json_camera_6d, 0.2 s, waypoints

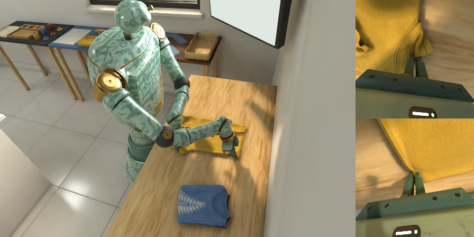R 289 184 1193, 37 73 58, 34 -68 65, 6. L 0 158 1255, 8 72 69, -35 67 -66, 7. Base. Camera 1015, -9 -70 -71
{"right": {"position": [0.289, 0.184, 1.193], "rotation": [-0.865, 0.047, 0.499, 0.336, -0.684, 0.647], "gripper": 0.006}, "left": {"position": [0.000, 0.158, 1.255], "rotation": [0.935, 0.188, -0.300, -0.345, 0.668, -0.659], "gripper": 0.007}, "base": [0.000, 0.000, 0.000]}

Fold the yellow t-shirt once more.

{"right": {"position": [0.290, 0.184, 1.197], "rotation": [-0.867, 0.043, 0.497, 0.336, -0.685, 0.647], "gripper": 0.005}, "left": {"position": [0.001, 0.157, 1.257], "rotation": [0.936, 0.189, -0.299, -0.345, 0.668, -0.659], "gripper": 0.006}, "base": [0.000, 0.000, 0.000]}
